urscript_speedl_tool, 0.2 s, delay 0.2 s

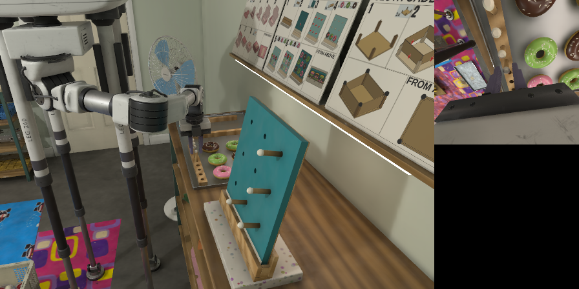R -92 560 1098, 0 100 0, 98 0 21, 24. Base. Camera 1430, -1 44 90, 100 2 0

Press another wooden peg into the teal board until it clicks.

speedl(in_tool([0.000, 0.001, 0.009, 0.00, 0.00, 0.00]), a=5)
rq_move(255)
set_base([0.000, 0.000, 0.00])
